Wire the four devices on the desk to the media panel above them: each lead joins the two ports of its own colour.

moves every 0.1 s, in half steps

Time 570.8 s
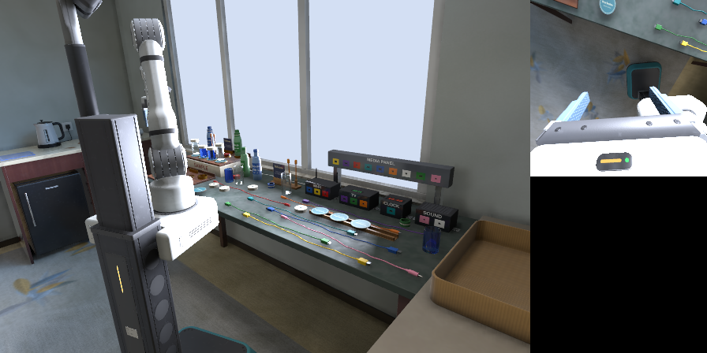C517 R374551617500600500591500458110e405467533

hold
B500500502
B500500507
B500500515
B500500527
B500500538
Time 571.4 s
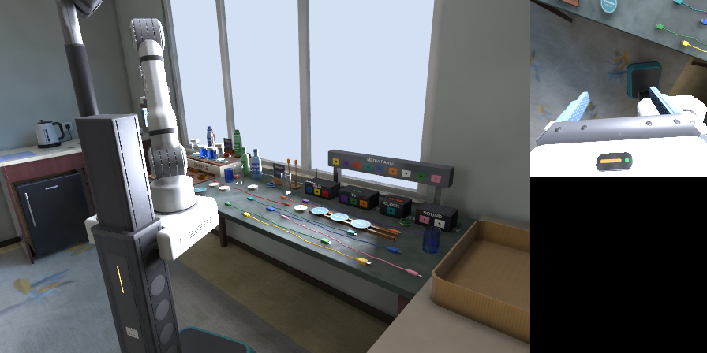C517 R372551616500600500591500460110e404467533

R497500500 B501500549
B501500558
B501501568
R499500498 B500501577
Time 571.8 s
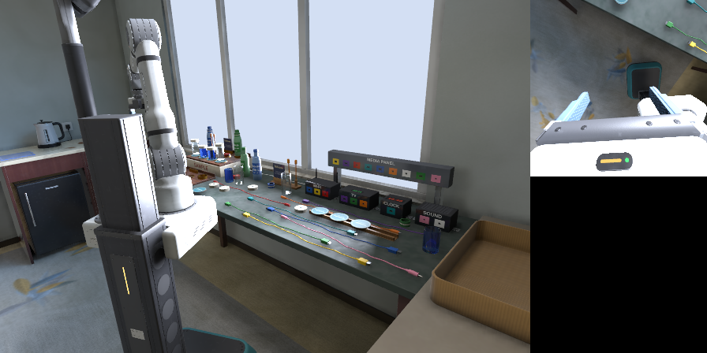C517 R360551612500600500595500469110e401467532

B500501585
B501502592
B501503600
B501502607
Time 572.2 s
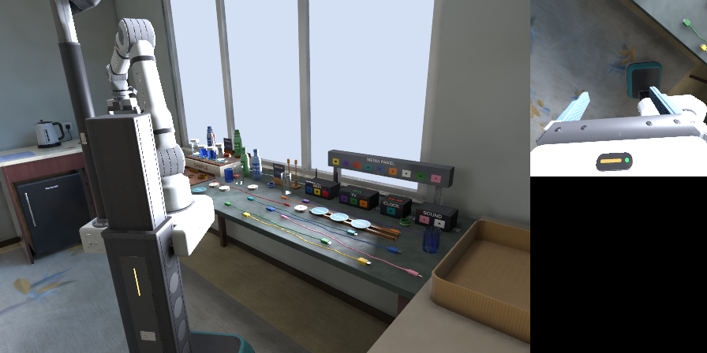C517 R342551602500600500599500486110e396467531

R499500498500498500500 B502503612
R499500498 B503505616
B501504619
B498502621
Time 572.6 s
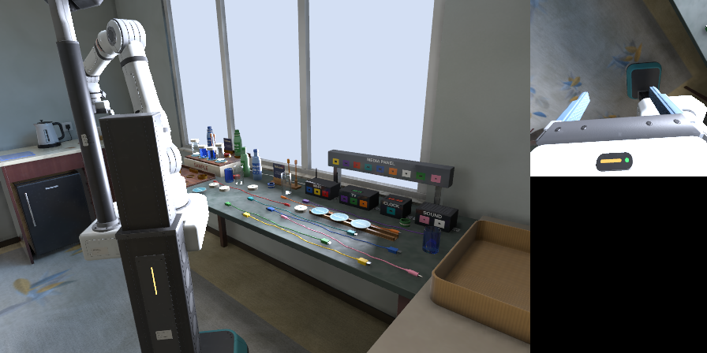C517 R319551585501600499599499511110e389467528

B500506620
B502510614
B500505609
B500505612
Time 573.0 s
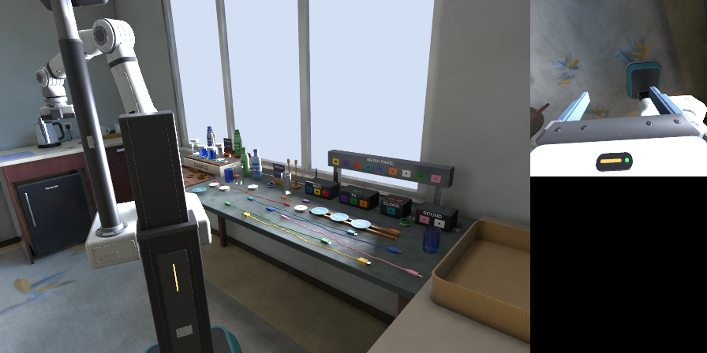C517 R301552558501600499593499537110e383467522

B504510607
B504509595
B499502583
R524486499 B500505590
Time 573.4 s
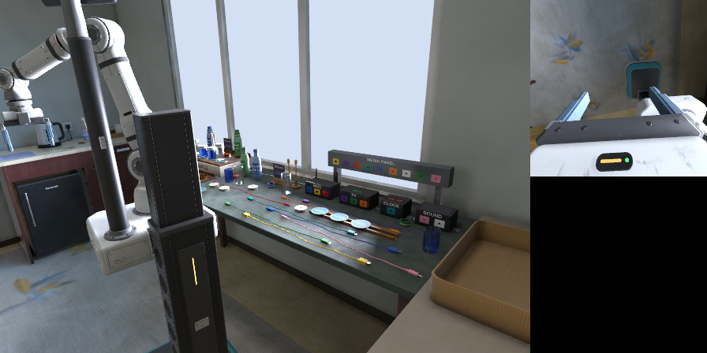C517 R290551530501600500580500560110e378467516

B501508585
B497504578
R512494503 B497504578
B499508570
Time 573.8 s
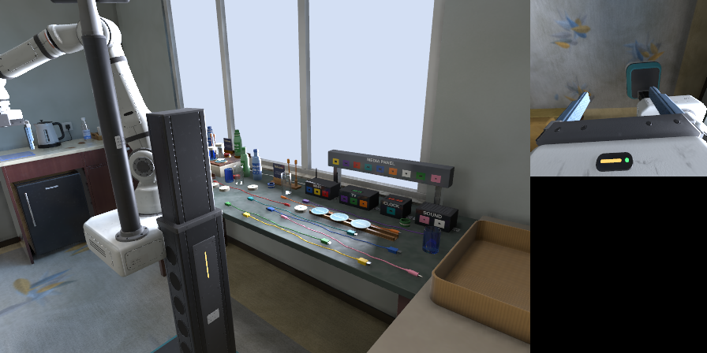C517 R288549507500600500567500574110e375467511

B498507563
B497505554
R517490505 B499506551
R496502501500502500500 B500508542
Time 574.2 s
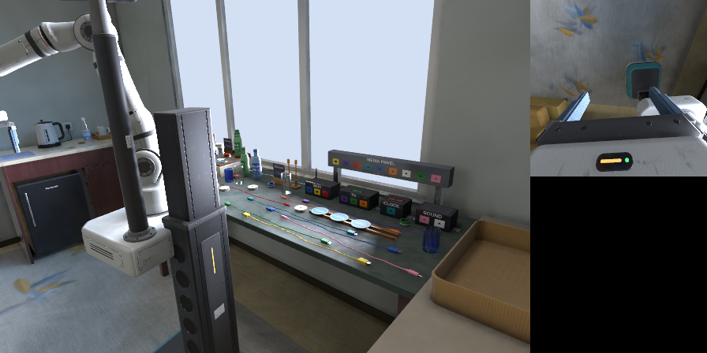C517 R287550492500600500557500582110e374467507

B499506533
B499506526
R504496502
R496502501 B497507511
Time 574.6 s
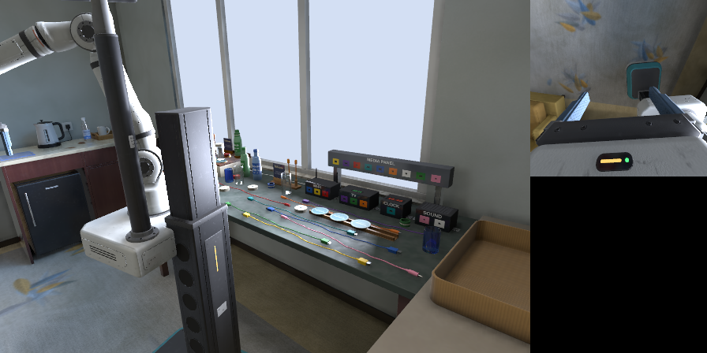C517 R287550485500600500553500585110e374467505

B491507507
B482507507
B474507507
B467506511
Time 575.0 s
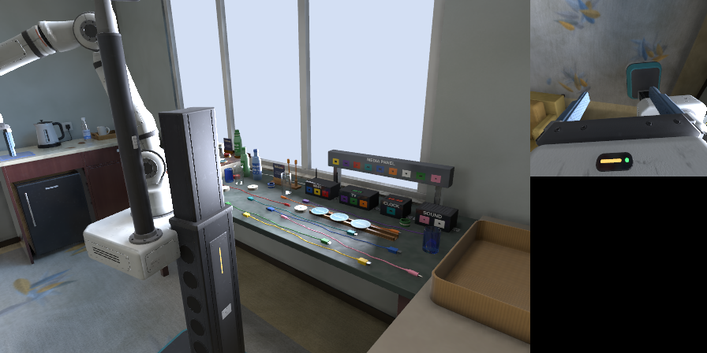C517 R292551483501600500554500584110e380467502

B461505515
B456504516
B451503517
B447502517
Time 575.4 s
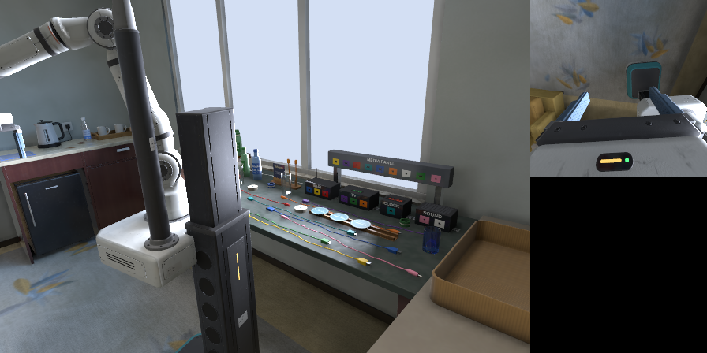C517 R307551474501600500554500584110e395467492

R500500500 B444502517
B443501517
B443500517
B443500517
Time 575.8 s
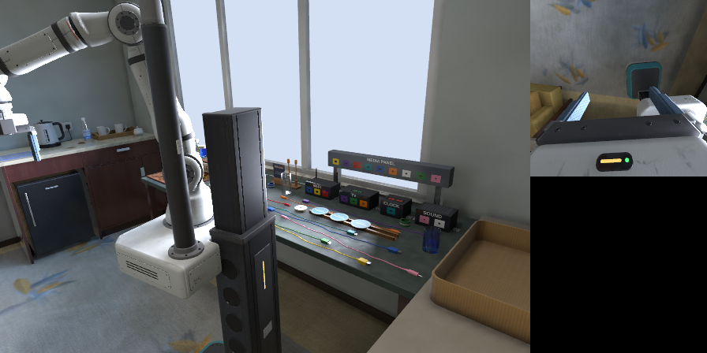C517 R327551461500600500554500584110e414467480

B445499517
B448498518
B453498517
B458497515
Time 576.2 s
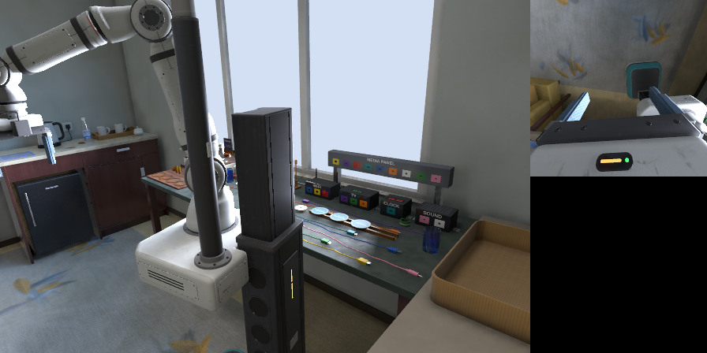C517 R345550449500600500554500584110e432467468

B465497513
B471497511
B479497508
B487496506
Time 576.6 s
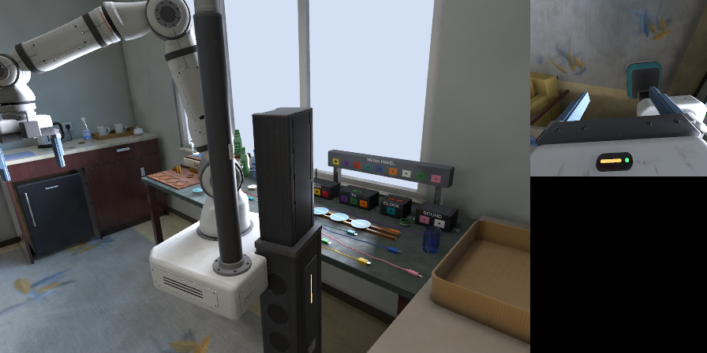C517 R356550440500600500552500585110e442467461

B495496503
B499496495
B500496484
B500496468
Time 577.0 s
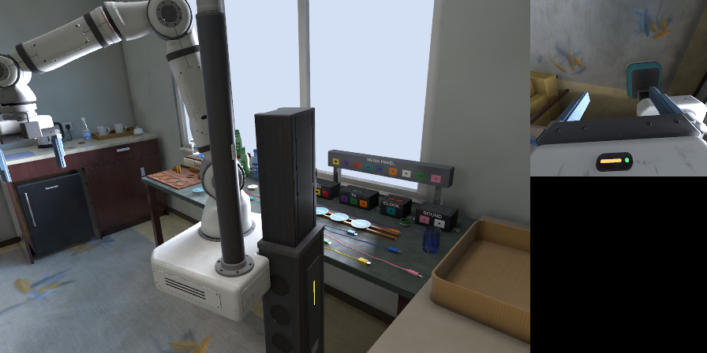C517 R356551440500600500552500585110e443467460

B500496450
R498500504 B500496434
B500496420
R501500502 B499496409
